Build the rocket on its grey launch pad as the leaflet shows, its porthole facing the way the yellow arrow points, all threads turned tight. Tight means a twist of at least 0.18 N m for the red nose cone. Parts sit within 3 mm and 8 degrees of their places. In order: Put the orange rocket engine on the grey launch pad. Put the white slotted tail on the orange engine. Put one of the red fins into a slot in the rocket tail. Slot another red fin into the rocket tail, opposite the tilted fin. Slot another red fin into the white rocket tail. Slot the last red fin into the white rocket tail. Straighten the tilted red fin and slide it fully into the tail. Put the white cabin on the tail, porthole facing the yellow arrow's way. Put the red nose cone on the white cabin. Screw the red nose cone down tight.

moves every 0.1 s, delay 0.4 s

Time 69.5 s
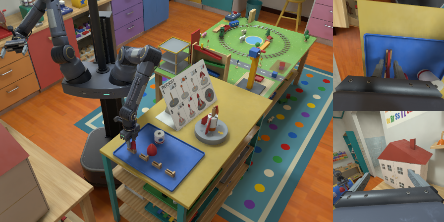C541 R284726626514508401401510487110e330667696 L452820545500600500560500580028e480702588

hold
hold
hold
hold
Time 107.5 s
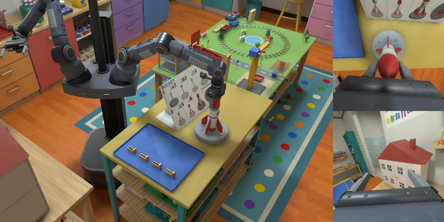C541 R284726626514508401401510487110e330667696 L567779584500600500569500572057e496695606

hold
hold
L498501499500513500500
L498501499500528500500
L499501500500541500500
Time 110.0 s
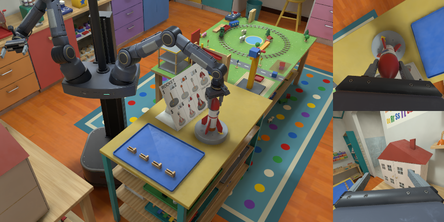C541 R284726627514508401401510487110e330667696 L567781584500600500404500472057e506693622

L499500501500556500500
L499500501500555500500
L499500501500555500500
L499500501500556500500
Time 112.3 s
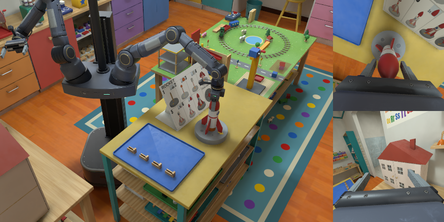C541 R284726627514508401401510487110e330667696 L567782584500600500520500598069e511695631

L499499500500446500500
L500500501500446500500
L500500501500448500500
L499499500500446500500
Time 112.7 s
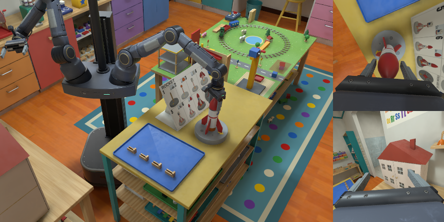C541 R284726627514508401401510487110e330667696 L567781584500600500444500583069e509694628

L499499500500446500500
L499499500500447500500
L499499500500446500500
L500499501500446500500
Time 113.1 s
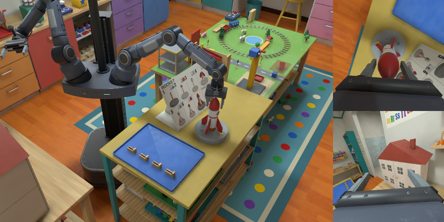C541 R284726627514508401401510487110e330667696 L567782584500600500401500515069e507693624

L500499501500447500500
L499499500500446500500
L499499500500447500500
L499499500500446500500
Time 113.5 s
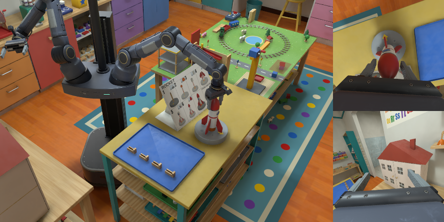C541 R284726627514508401401510487110e330667696 L567781584500600500421500439069e505693621

L499500501500446500500
L499500501500447500500
L500499501500448500500
L500499500500457499500
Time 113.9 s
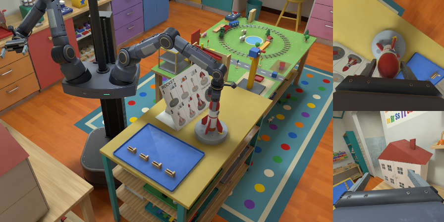C541 R284726626514508401401510487110e330667696 L567781584500600500491500400069e503693617

L499499500500468499460
L499499501500483500460
L499499501500495500460
L499499500500499500460
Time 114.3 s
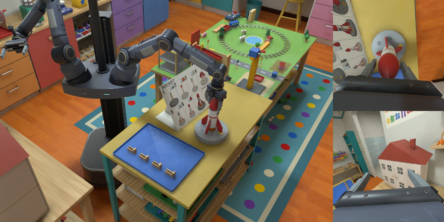C541 R284726626514508401401510487110e330667696 L567781584500600500564500423069e501694613

L499499500500500500490
L499499500500501500490
L499499500500501500490
hold
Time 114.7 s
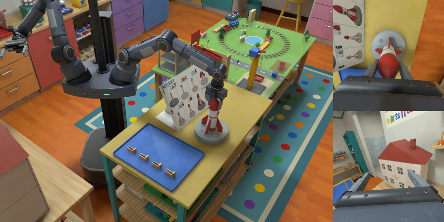C541 R284726626514508401401510487110e330667696 L567781584500600500580500440056e500694612

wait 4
L499499500500512500500
L499499500500526500500
L499500500500539500500
L499500500500548500500
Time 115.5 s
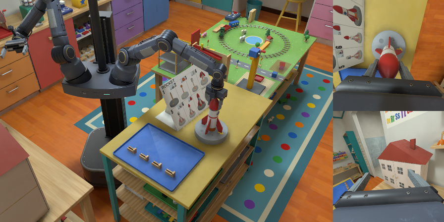C541 R284726627514508401401510487110e330667696 L567781584500600500579500439056e500694612

L499500500500552501500
L499500500500553501500
L499500501500554500500
L499500501500553500500
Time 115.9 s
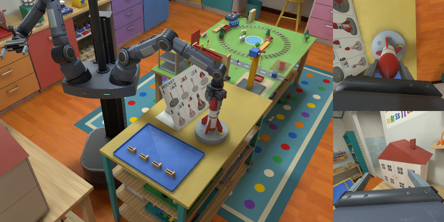C541 R284726627514508401401510487110e330667696 L567781584500600500553500415056e501694613

L499500501500552500500
L499500501500552500500
L499500501500553500500
L499500501500553500500
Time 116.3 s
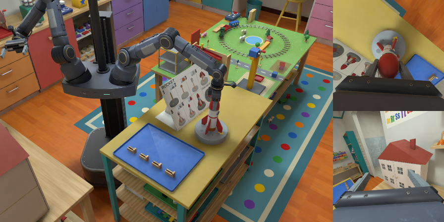C541 R284726627514508401401510487110e330667696 L567782584500600500476500403056e503693617

L499500501500552500500
L499500501500553500500
L499500501500552500500
L499500501500553500500
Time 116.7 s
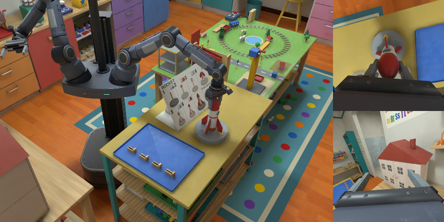C541 R284726626514508401401510487110e330667696 L567782584500600500413500451056e505693621

L499500501500552500500
L499500501500553500500
L500500501500553500500
L500500501500553500500
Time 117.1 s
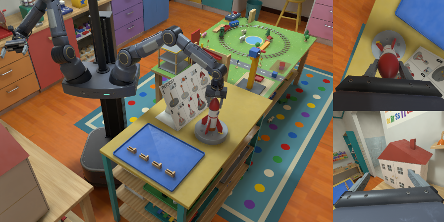C541 R284726626514508401401510487110e330667696 L567782584500600500404500529056e507693625

L500500501500552500500
L500500501500552500500
L500500501500543499500
L500500500500532499513
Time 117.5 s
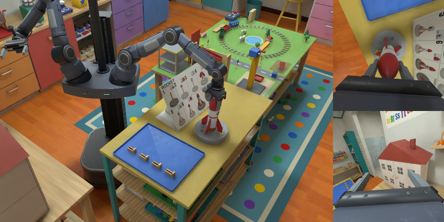C541 R284726626514508401401510487110e330667696 L567782584500600500455500589056e509694628

L500499500500517500500e503502505
L500499500500505500500
hold
L499499500500500500500
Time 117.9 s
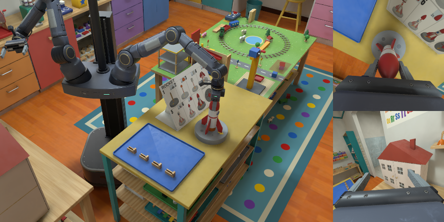C541 R284726627514508401401510487110e330667696 L567782584500600500526500597056e511695631

hold
hold
hold
hold
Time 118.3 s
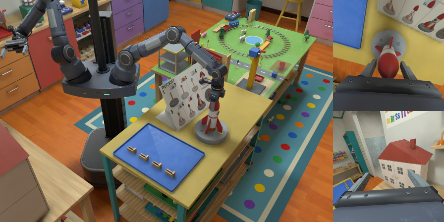C541 R284726627514508401401510487110e330667696 L567782584500600500541500591069e512696632

hold
L499499501500488500500
L499499501500473500500
L499499500500460500500
L500499500500452500500
L500499500500447500500
L499499500500447500500
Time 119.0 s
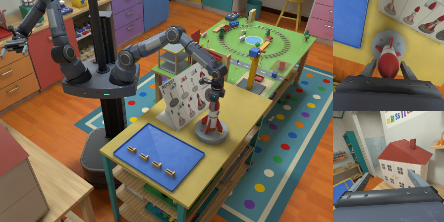C541 R284726627514508401401510487110e330667696 L567782584500600500534500594069e511695631

L499499500500446500500
L499499501500445500500
L499500501501447500500
L499500500501447500500
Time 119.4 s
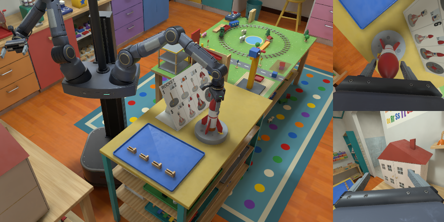C541 R284726627514508401401510487110e330667696 L567782584500600500466500594069e510695629

L499500500500447500500
L499499500500447500500
L499499500500446500500
L500499500500447500500
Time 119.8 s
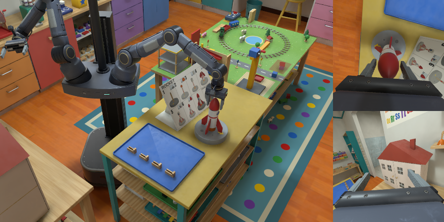C541 R284726627514508401401510487110e330667696 L567782584500600500408500538069e508694625

L500499501500445500500
L499499501500446500500
L499499501500447500500
L499499500500446500500
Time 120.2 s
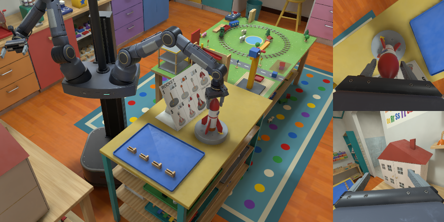C541 R284726627514508401401510487110e330667696 L567782584500600500408500460069e506693622

L499499500500446500500
L500499500500446500500
L499500500500446500500
L499500501500448500500
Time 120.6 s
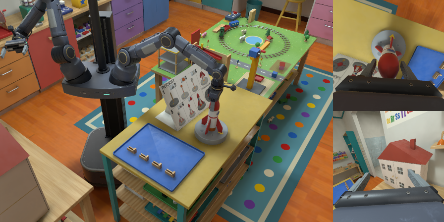C541 R284726627514508401401510487110e330667696 L567782584500600500467500406069e504693618

L499499501500457500500
L500499501500468500460
L500499500500482500460
L499499500500494500460
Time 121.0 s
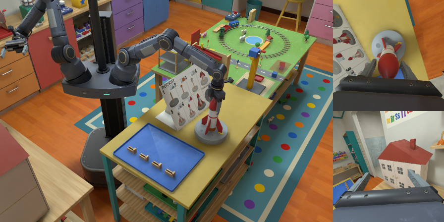C541 R284726626514508401401510487110e330667696 L567782584500600500547500412069e501694614

hold
hold
L499499501500500500460
L500499501500500500490
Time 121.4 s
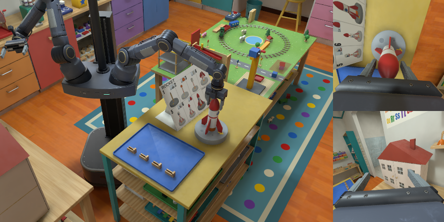C541 R284726626514508401401510487110e330667696 L567782584500600500583500445069e500694612

L500499501500500500490
L499499501500500500490
hold
hold
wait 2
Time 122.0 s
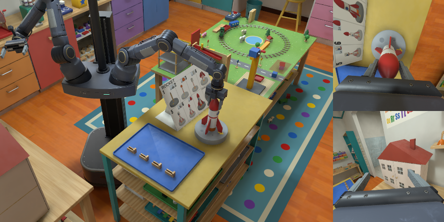C541 R284726626514508401401510487110e330667696 L567782584500600500584500446057e500694612

hold
L500499501500513500500
L500499501500527500500
L500499501500540500500
L500499501500549500500
L500499501500553500500
L500499501500554500500
L500499501500554500500
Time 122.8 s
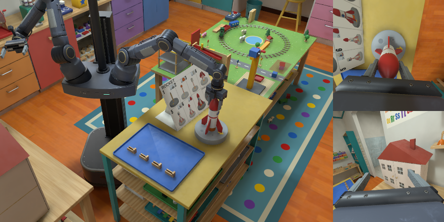C541 R284726626514508401401510487110e330667696 L567782584500600500572500430057e501694613

L500499501500553500500
L500499500500554500500
L500499500500555500500
L500499500500554500500
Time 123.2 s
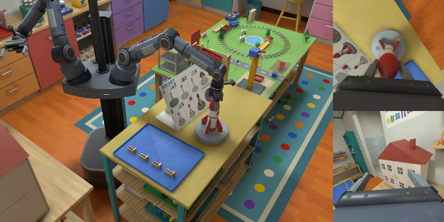C541 R284726626514508401401510487110e330667696 L567782584500600500501500400057e503693616

L500499500500553500500
L499499500499554500500
L499499500499553500500
L499499500500553500500
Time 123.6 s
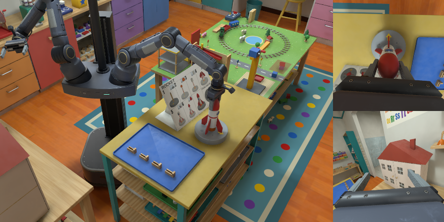C541 R284726627514508401401510487110e330667696 L567782584500600500427500431057e505693620

L499499500500553500500
L499499500500555500500
L499499500500555500500
L499499500500555500500
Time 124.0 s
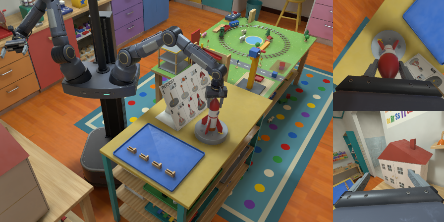C541 R284726626514508401401510487110e330667696 L567782584500600500400500506057e507693624

L499499500500553500500
L499499501500553500500
L499499501500552500500
L499499501500543500500
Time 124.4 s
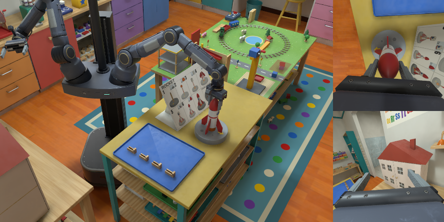C541 R284726627514508401401510487110e330667696 L567782584500600500437500577057e509694627

L499499501500532500512
L499499501500518500500
hold
hold
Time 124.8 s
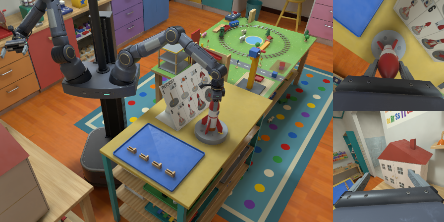C541 R284726626514508401401510487110e330667696 L567783584500600500512500599057e511695630

L499499500
hold
hold
hold
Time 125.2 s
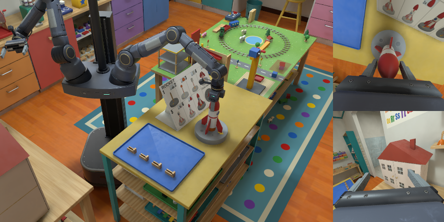C541 R284726627514508401401510487110e330667696 L567783584500600500542500591069e511695631

L499499500500488500500
L499499500500474500500
L500499500500461500500
L500499500500451500500
L499499501500447500500
L499499500500448500500
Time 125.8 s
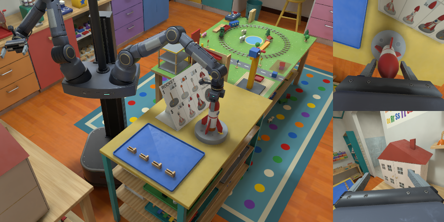C541 R284726627514508401401510487110e330667696 L567783584500600500534500594069e511695631

L499499500500447500500
L499500500500446500500e497499496
L499499500500446500500
L500499501500446500500
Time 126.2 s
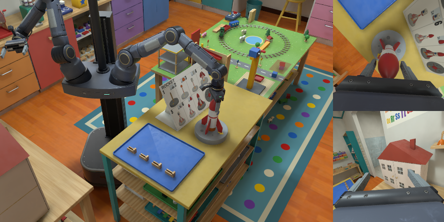C541 R284726627514508401401510487110e330667696 L567782584500600500467500595069e509694628

L500499501500446500500
L499499500500447500500
L499499500500447500500
L499500500500446500500
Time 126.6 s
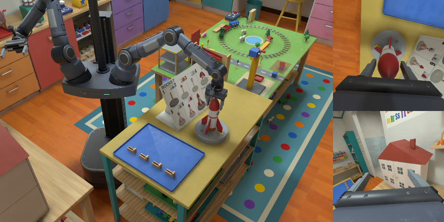C541 R284726627514508401401510487110e330667696 L567783584500600500409500541069e508694626

L499500500500446500500
L499499501500447500500
L499499501500447500500
L499499500500446500500
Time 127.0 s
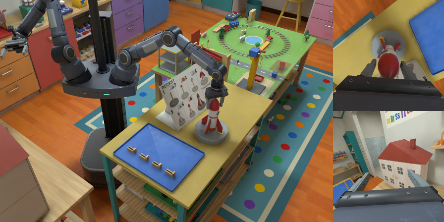C541 R284726627514508401401510487110e330667696 L567782584500600500407500463069e506693622

L500499500500446500500
L500499500500448500500
L499499501500447500500
L499499501500449500500
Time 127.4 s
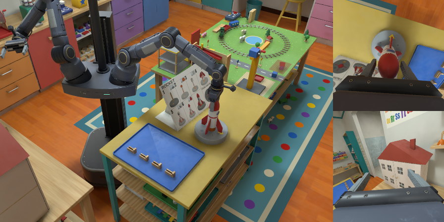C541 R284726627514508401401510487110e330667696 L567783584500600500464500407069e504693618

L499499500500457500500
L500499500500467500460
L499499500500483500460
L499500501500494500460
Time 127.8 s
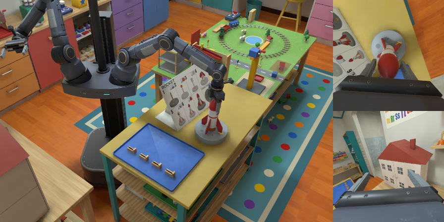C541 R284726626514508401401510487110e330667696 L567782584500600500543500410069e502694614

L500500501500500500460
L500499501500500500490
L500499501500500500490
L500499501500500500490
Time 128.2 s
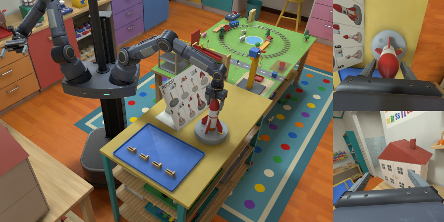C541 R284726626514508401401510487110e330667696 L567782584500600500581500441064e500694612

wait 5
L500499501500513500500
L500499501500527500500
L500500501500539500500
L500500501500549500500
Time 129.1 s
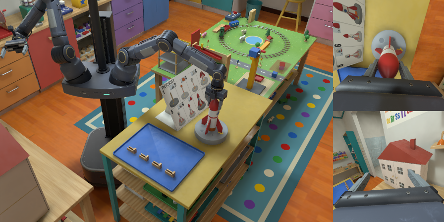C541 R284726626514508401401510487110e330667696 L567782584500600500581500442057e500694612

L500500501500553500500
L500500501499553500500
L500500501499555500500
L500500500499553500500
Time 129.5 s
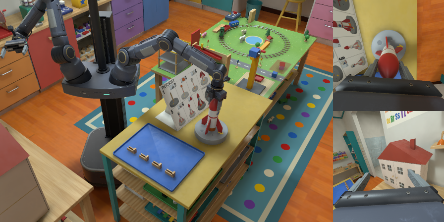C541 R284726626514508401401510487110e330667696 L567782584500600500555501417057e501694614

L500500500499554500500
L500500500499553500500
L500500500499554500500
L500500500499555500500
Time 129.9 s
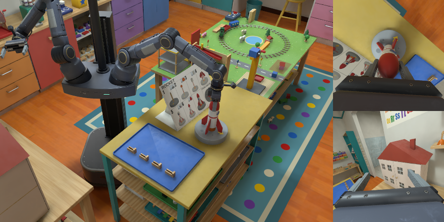C541 R284726626514508401401510487110e330667696 L567783584500600500477500403057e503693618

L500500500499555500500
L500500500500554500500
L499500500500553500500
L499500500500553500500
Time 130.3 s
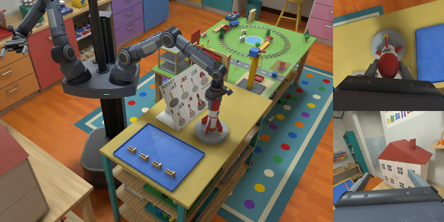C541 R284726627514508401401510487110e330667696 L567783584500600501414500449057e505693621

L499500500500553500500
L499500500500552500500
L499499500500543500500
L499499500500534501500
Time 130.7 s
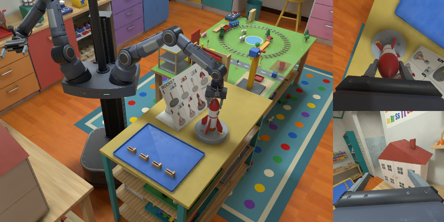C541 R284726627514508401401510487110e330667696 L567783584500600500405500530057e507694625

L499499500500526501500
L499499500500519500500
L499499500500515500500
L499499500500512500500
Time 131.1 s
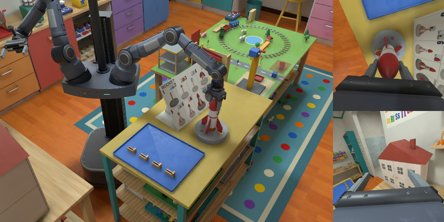C541 R284726627514508401401510487110e330667696 L567783584500600500450500587057e509694628

L499499500500509500500
L499499500500508500500
L499499501500507500500
L499499501500506500500
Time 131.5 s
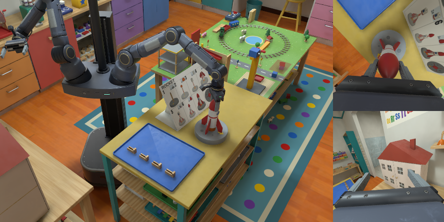C541 R284726627514508401401510487110e330667696 L567783584500600500480500598057e510695629

L499499501500505500500
L499499501500503500500
L499499500500503500500
L499499500500500500500
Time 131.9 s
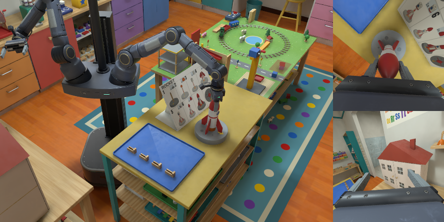C541 R284726627514508401401510487110e330667696 L567783584500600500493500600056e510695630

hold
hold
hold
hold
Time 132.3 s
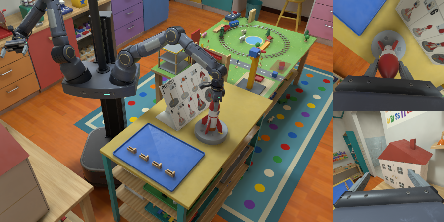C541 R284726626514508401401510487110e330667696 L567783584500600500497500600056e511695630

L499499501500502500500
L499499501500505500500
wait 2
L499499501500502500500
hold
L499499500500502500528
hold
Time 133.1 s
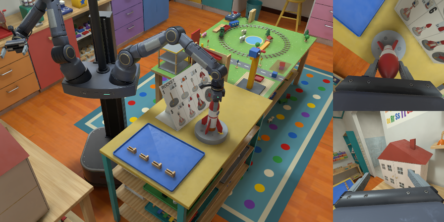C541 R284726626514508401401510487110e330667696 L567783584500600500500500600056e511695630

hold
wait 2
L500499501
hold
hold
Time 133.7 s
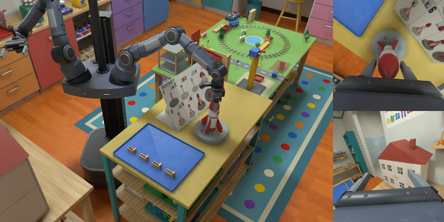C541 R284726627514508401401510487110e330667696 L567783584500600500501500600075e511695630

hold
hold
L499490500
L499479500
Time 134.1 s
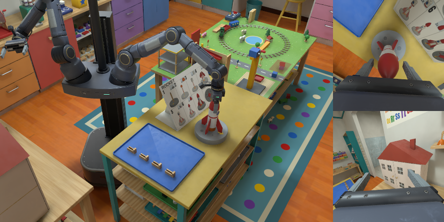C541 R284726627514508401401510487110e330667696 L567783584500600500502500600084e511695630

L499467500
L498460501500499500500
L494460503498494499500
L489465505496489499500
L483475508494483498500
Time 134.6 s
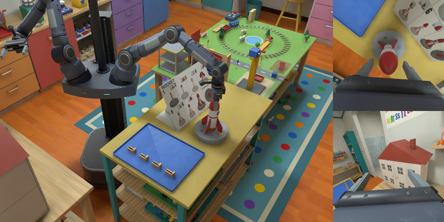C541 R284726627514508401401510487110e330667696 L567777584500600500502500600084e510694630

L478484511492476497500
L476490513491473496500
L475491514491471495500
L476492514492472494500
